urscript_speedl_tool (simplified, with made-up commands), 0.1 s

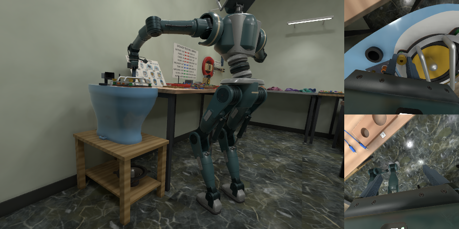R 485 -177 1612, 0 100 -1, 86 0 51, 110. L -269 -8 1237, 0 100 0, 30 0 -95, 25. Base. Camera 846, 1 18 98, 100 -5 0

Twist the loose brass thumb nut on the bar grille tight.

right: speedl(in_tool([0.000, 0.000, 0.000, 0.00, 0.00, 0.00]), a=5)
right: rq_move(0)
left: speedl(in_tool([0.000, 0.000, 0.000, 0.00, 0.00, 2.08]), a=5)
left: rq_move(255)
set_base([0.000, 0.000, 0.00])
